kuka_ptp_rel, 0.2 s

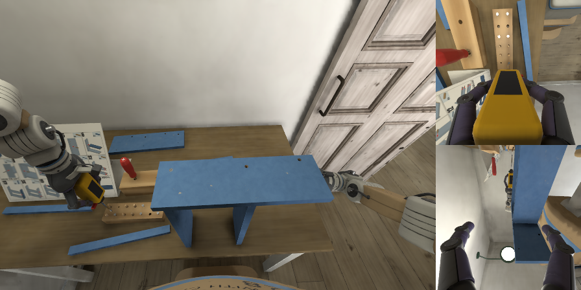R joints 38 34 -75 33 8 104 -34, 374 -233 203, -3 96 28, -100 -3 0, 123, tips 0 -70 146, 0 69 146. L joints 108 52 -120 116 -72 3 152, 339 349 201, 0 0 -100, -100 -1 0, 35, tips 0 26 145, 0 -26 146. Torso joints 607. Base. Camera 96 -3 674, 66 -2 -75, -4 -100 0

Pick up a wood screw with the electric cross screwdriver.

R: GRIP(123.5)
L: PTP_REL {A1 -0.07, A2 0.09, A3 -0.05, A4 -0.10, A5 0.05, A6 -0.07, A7 -0.18}
L: GRIP(19.9)
